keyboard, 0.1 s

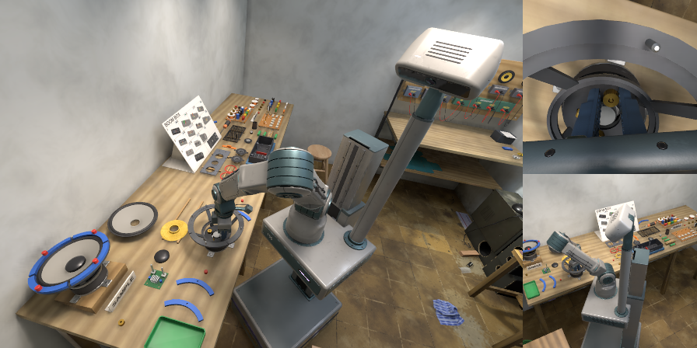R -67 785 606, -1 100 0, 14 0 -99, 19. Base. Camera 848, 6 62 79, 99 -10 0

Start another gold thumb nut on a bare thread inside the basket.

> a1 r1 z10
